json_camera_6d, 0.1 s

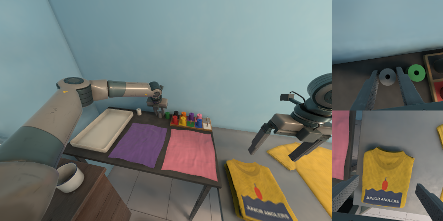R 397 161 414, 0 81 59, 98 11 -15, 128. L -45 25 829, 8 54 84, 98 12 -16, 40. Base. Head 11 36. Camera 1382, 0 -81 -58
{"right": {"position": [0.397, 0.161, 0.414], "rotation": [0.189, -0.575, 0.796, 0.982, 0.112, -0.153], "gripper": 0.128}, "left": {"position": [-0.045, 0.025, 0.829], "rotation": [0.189, -0.833, 0.520, 0.979, 0.119, -0.165], "gripper": 0.040}, "base": [0.000, 0.000, 0.000], "head": [0.200, 0.621]}

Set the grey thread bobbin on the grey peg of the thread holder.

{"right": {"position": [0.397, 0.161, 0.414], "rotation": [0.189, -0.575, 0.796, 0.982, 0.112, -0.153], "gripper": 0.128}, "left": {"position": [-0.046, 0.025, 0.829], "rotation": [0.189, -0.833, 0.519, 0.979, 0.119, -0.164], "gripper": 0.036}, "base": [0.000, 0.000, 0.000], "head": [0.200, 0.621]}
